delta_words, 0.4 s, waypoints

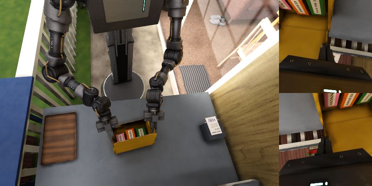R -84 863 92, 26 59 -76, 94 2 33, 2. L 150 864 140, 6 59 -81, 100 -2 6, 2. Base. Camera 1023, 7 91 40, 100 -8 0

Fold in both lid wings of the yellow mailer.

R right 6 down 12 away 13 tipnear 8 cw 10 tipright 4 open 1 L left 11 down 10 away 9 tipnear 9 ccw 10 tipleft 1 close 2 B500500500
